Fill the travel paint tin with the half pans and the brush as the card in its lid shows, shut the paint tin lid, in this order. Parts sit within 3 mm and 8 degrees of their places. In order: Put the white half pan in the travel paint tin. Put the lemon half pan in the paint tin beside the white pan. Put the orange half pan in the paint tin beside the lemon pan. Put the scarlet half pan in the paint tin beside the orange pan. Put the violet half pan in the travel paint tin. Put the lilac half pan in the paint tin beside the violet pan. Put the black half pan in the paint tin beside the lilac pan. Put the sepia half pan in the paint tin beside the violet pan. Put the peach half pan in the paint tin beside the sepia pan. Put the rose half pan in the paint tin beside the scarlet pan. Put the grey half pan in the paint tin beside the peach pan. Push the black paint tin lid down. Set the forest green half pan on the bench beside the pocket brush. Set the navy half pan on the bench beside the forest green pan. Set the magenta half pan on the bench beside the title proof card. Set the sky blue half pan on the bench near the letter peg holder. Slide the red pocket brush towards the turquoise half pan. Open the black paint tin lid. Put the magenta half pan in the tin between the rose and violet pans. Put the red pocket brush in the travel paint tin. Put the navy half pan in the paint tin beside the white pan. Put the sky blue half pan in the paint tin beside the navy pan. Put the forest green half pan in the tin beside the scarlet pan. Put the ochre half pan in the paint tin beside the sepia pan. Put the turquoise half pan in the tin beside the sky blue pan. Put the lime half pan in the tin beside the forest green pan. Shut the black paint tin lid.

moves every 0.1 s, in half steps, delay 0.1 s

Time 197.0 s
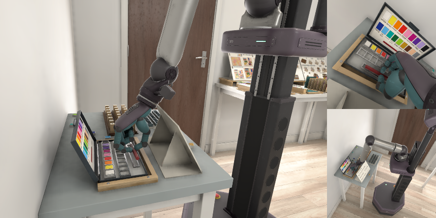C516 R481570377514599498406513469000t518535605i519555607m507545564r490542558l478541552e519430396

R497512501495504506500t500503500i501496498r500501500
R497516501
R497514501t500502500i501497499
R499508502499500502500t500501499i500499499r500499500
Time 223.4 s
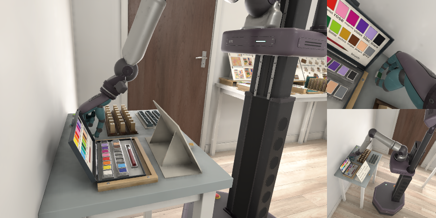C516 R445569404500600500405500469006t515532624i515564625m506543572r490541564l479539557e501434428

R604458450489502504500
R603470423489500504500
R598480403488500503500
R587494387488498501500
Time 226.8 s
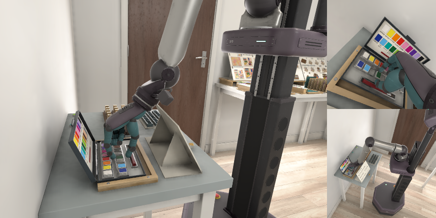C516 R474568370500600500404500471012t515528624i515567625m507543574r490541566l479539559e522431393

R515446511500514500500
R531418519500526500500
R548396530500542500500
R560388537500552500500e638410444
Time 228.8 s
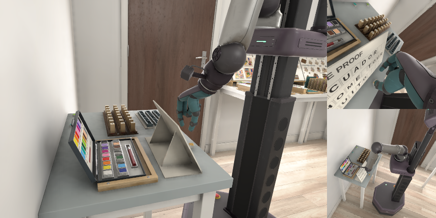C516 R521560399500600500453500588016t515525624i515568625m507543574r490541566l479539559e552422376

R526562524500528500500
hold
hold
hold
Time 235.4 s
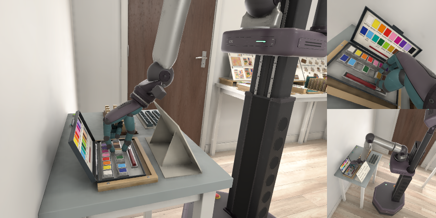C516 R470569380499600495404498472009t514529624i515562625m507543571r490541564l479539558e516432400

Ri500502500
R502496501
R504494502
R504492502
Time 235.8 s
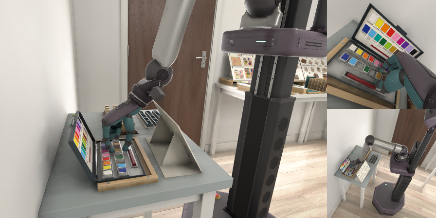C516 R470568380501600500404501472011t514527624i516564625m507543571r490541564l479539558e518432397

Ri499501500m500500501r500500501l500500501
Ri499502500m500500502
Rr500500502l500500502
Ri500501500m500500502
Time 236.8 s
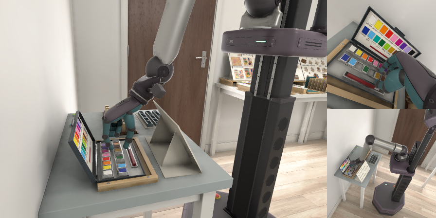C516 R470565381501600500404500473014t515527624i515567625m507543574r490541566l478539560e518429399

R440468580478520496500
R422478598471524495500
R410492610466528497500
R400500612463528498500
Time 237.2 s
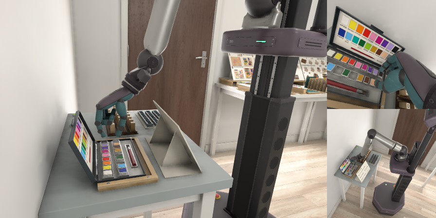C516 R459561393502599486401500484014t515526624i515567625m507543574r490541566l478539560e506426420

R397510613462530500500
R392514610462530502500
R393518608463530502500
R391520608463530504500
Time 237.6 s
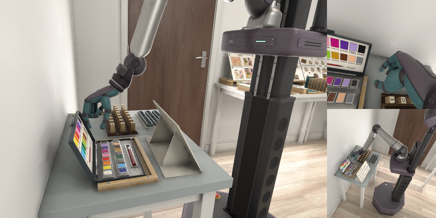C516 R445563407499595469400499498014t515526624i515567625m507543574r490541566l478539560e499432444

R391522608464530505500
R393522604466528506500
R398520598470526508500
R413518585474522508500
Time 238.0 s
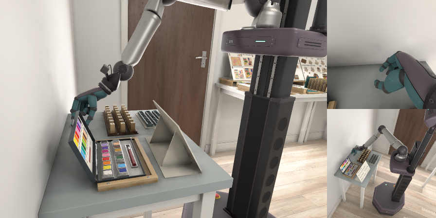C516 R427566423491587452401498514014t515526624i515567625m507543574r490541566l478539560e499448472

R440512560482516505500
R470506535
R489500513496504503500
hold
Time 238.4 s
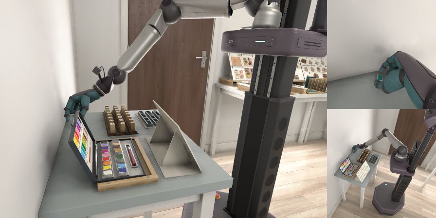C516 R417568432485582445403497523014t515526624i515567625m507543574r490541566l478539560e504463487

hold
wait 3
R504498497
hold
R504498497
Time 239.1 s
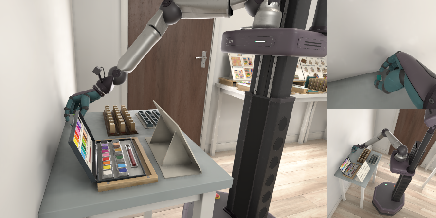C516 R417568432484582445403496523014t515526624i515567625m507543574r490541566l478539560e504463486

hold
hold
R504506500
R504514500
R504520500
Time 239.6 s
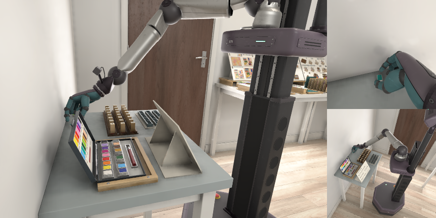C516 R417569432484582445403496523014t515526624i515567625m507543574r490541566l478539560e504464486

R502520501
R502516501
hold
hold
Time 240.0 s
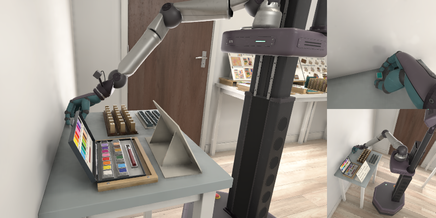C516 R417572432484582445403496523014t515526624i515567625m507543574r490541566l478539560e504467486

hold
Rt500505500i500495500
R503500499
Rt499505500i500495500
Rt499505500i500495500
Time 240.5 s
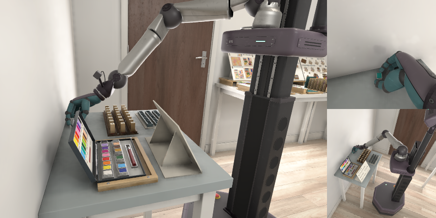C516 R417572432484582445403497523009t516529625i515564626m507543574r490541566l478539560e504467486

Rt499501500i500499500
Rt499502499i500498499m500500499r500500499l500500499
Rm500500498r500500498
Rt499505499i501496499l501500498
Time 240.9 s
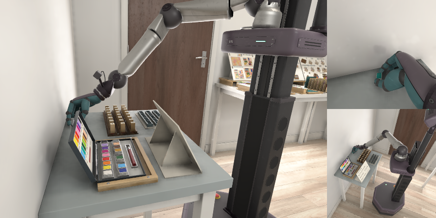C516 R417572432484582445403497523008t516530625i515563625m507544574r490541565l478539559e504467486

Rm500500498
hold
hold
R501500498
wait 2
R503490499
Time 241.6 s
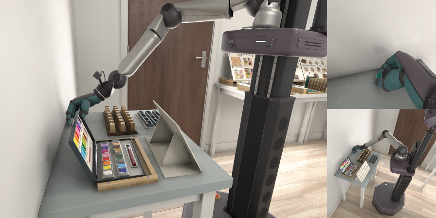C516 R417572432484582445403497523008t516530625i516562625m507544572r491541564l479539558e504467486

R506478496
R520466476500496500500
R542462454500492500500
R562466430500488500500
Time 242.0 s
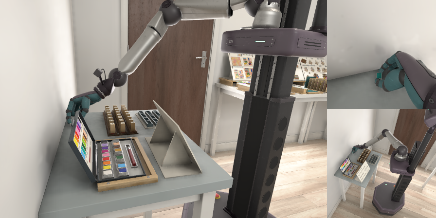C516 R420568429485582445402497521007t515531625i516562626m507544572r491541564l479539558e503462485

R577476413500486500500
R583486405500486500500
R587494402500486500500
R582502408500486500500
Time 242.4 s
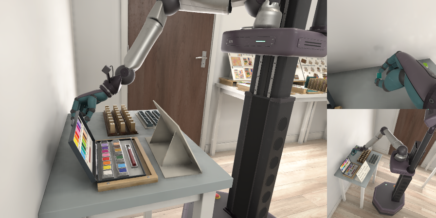C516 R432566415489582444401497514007t515531625i516562626m507544572r491541564l479539558e500454479

R572510419500488500500
R551522445
R530532470
R512532488500498500500
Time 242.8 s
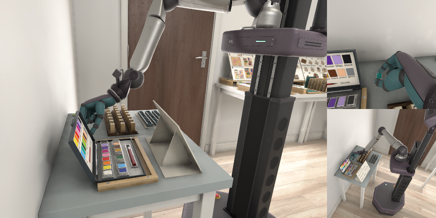C516 R441568404492582443400497509007t515531625i516562626m507544572r491541564l479539558e498454472

R505526498t501503499i500497499
Rt500501500i500499500
R502506501t500499500i500501500
Rt500497500i500503500
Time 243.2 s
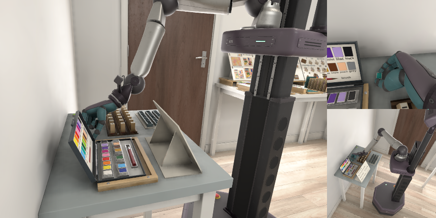C516 R441572404492582443400497509008t516530625i515563626m507544572r491541564l479539558e498457472

Rt500495500i500505500
Ri500505500m500500501r500500501l500500501
Rm500500502
Rt499499500i499501500r500500502l500500502
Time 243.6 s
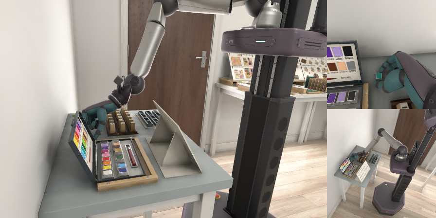C516 R441572404492582443400497509015t516525625i516568626m507544573r491540565l479539559e498457472

Rl500500501
Rm499500501
hold
Rt499501499
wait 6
R502498501
hold
hold
R502488501
R502478501503498499500t500499501
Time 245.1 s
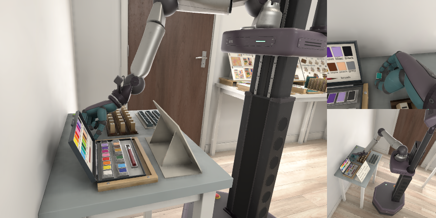C516 R441572404492582443400497509015t514526624i515568626m506543574r491540566l479539559e499457472

R501472498514490498500
R500474496530482497500
R498478490545472499500t501500500
R498484490555466500500
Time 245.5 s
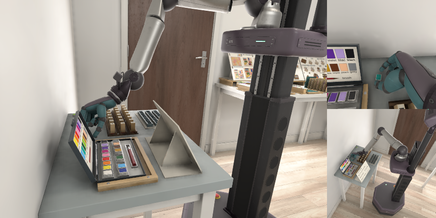C516 R441569404496587450400497503016t514525625i515568626m506543574r491540566l479539559e497448464

R499490488561462502500
R499492488562460505500
R499494488558462508500
R500496491551466509500
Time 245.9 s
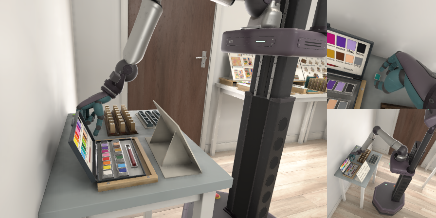C516 R441568404502598480402499481015t515525625i515568626m506543574r491540566l479539559e498438440

R499496493536478508500
hold
hold
R501498503
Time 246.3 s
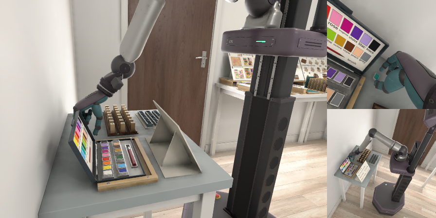C516 R441568403500600499405500469015t515525625i515568626m506543574r491540566l479539559e501436427

hold
hold
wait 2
R503502499501516498500
R504504497500530500500
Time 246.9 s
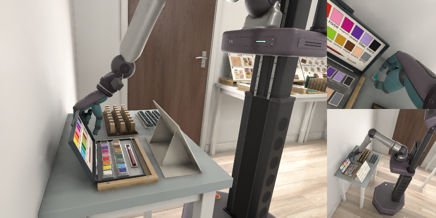C516 R441568404500600500404500471015t515525625i515568626m506543574r491540566l479539559e502436425

R503510495500530500500
R502514496
R502518501
R501518503
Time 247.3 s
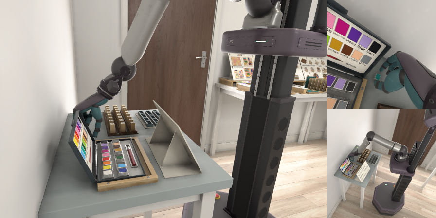C516 R441570403500600500401500483015t515525625i515568626m506543574r491540566l479539559e505439416

R501512503
hold
R502502501
Rt500506500i501494500
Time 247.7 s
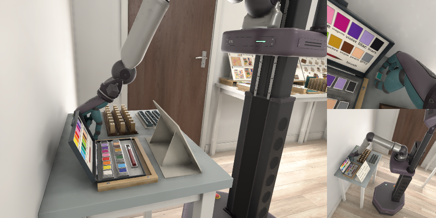C516 R441572403500600500401500484015t515525625i515568626m506543574r491540566l479539559e505440415

R502500501
Rt500506500i501494500
R502500501t500505500i500494500
Rt500501500i500497500
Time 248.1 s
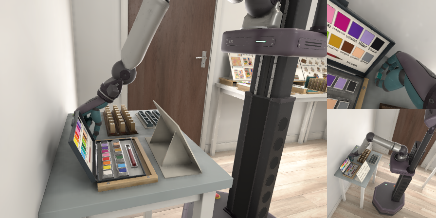C516 R441572403500600500401500483007t515531625i516563626m506544574r491540566l479539559e505440415

Rt500502499i500497499m500500499r500500499l500500499
Rm500500498
Rt500503499r499500498
Rm500500498l500500499
hold
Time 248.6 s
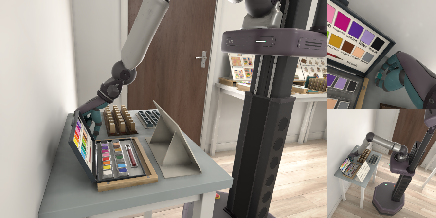C516 R441572403500600500401500483007t515531625i516562626m506544572r490540564l478539558e505440415

hold
R501488503
R504476502
R524462500499498502500
R547454498497498501500
R570450489495496502500
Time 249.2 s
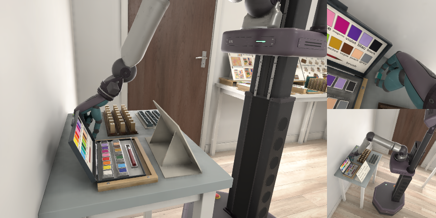C516 R443569403500600500401500483007t515531625i516562626m506544572r490540564l478539558e506435415

R583452475492494503500
R586458455492492503500
R586466432492492503500
R580474412492492503500
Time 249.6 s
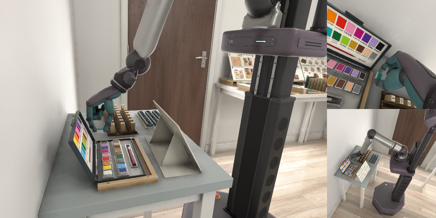C516 R455561398498600496402497480007t515531625i516562626m506544572r490540564l478539558e510426413

R576482397492492503500
R569488389492490503500
R563496386492490503500
R556508392493490501500
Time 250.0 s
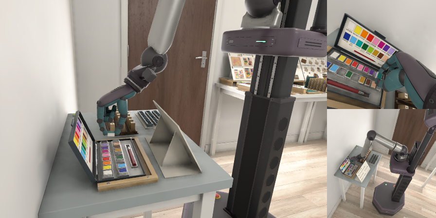C516 R466559382497600492403495476007t515531625i516562626m506544572r490540564l478539558e517424403

R548522403493490501500
R537540427493492501500
R528550451493492501500
R517542475
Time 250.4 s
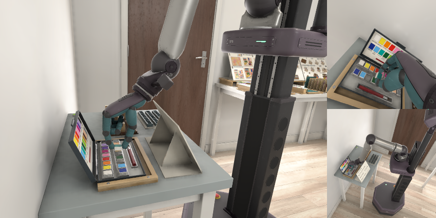C516 R474563367497599488405493471007t515531625i516562626m506544572r490540564l478539558e521430395

R509524491497498501500
R504508497
hold
hold
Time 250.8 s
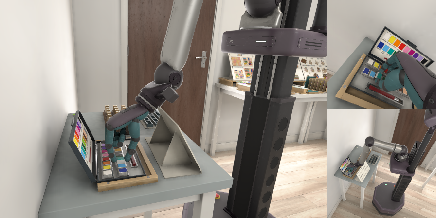C516 R475567365496599487405492470007t515531625i516562626m506544572r490540564l478539558e520433394

hold
hold
hold
R498498504
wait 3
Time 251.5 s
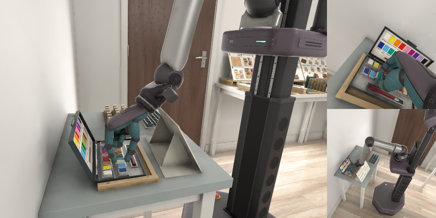C516 R475567365496599487405492470007t515531625i516562626m506544572r490540564l478539558e520433394

hold
R501502503500502500500
R500506504500506500500
R502508505503506499500
R501506507505504498500t500502500i500499500
R501504503516502494500t500501500
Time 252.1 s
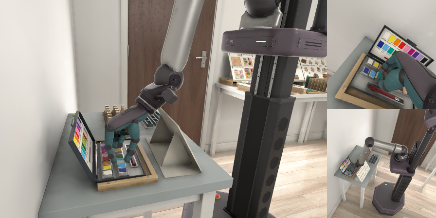C516 R475568365496599487404493472007t515531625i516562626m506544572r490540564l478539558e521434393

R500502500523500493500t500499500i500501500
R500500496523500493500t500497500i500503500
Rt500496500i500504500
hold
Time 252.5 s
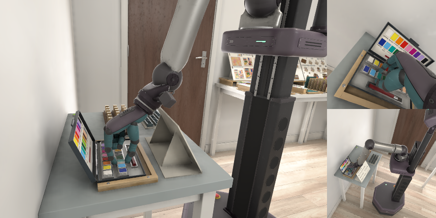C516 R475569365500600498404499472010t515529625i516563626m506544572r490540564l478539558e529434386

R502496501t500499500i499503500m500500501
R503494504i499503500
R503492504t500499500i499504500
hold
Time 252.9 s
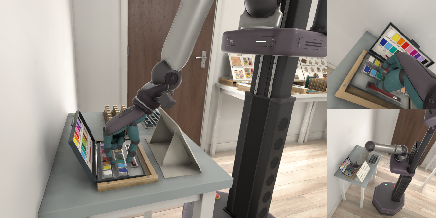C516 R475568365500600500404500472012t515527625i515565626m506544573r490540564l478539558e530434385

hold
hold
hold
hold
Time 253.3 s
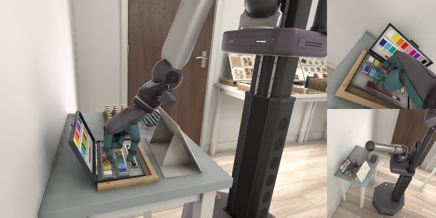C516 R475568365500600500404500472014t515527625i515567625m506544573r490540564l478539558e530433385

R501488503
R499476506t500497500i500505500r500500501l500500501
R488466525498504499500i500504500m500500501
R473460551496510498500t500498500i500501500r500500502
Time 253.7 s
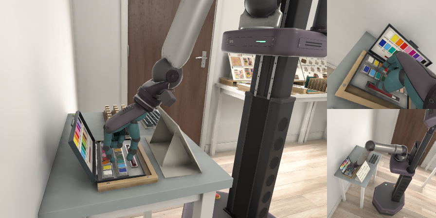C516 R475566365500600500404500472016t515525625i515570626m506544573r490540564l478539558e530431386

R456466579492516498500l501500501
R444472599490520497500m500500501
R435482613490524497500
R430490624487526498500
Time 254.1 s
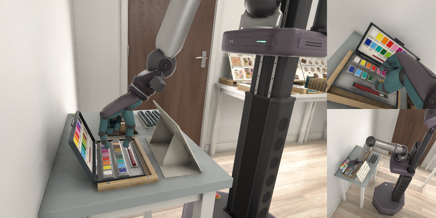C516 R468561377501600496402500480018t515524625i515570626m506544574r490540566l479539559e520426397

R424496626487526498500
R420498630487526500500
R416502629487526500500
R415504628487528500500
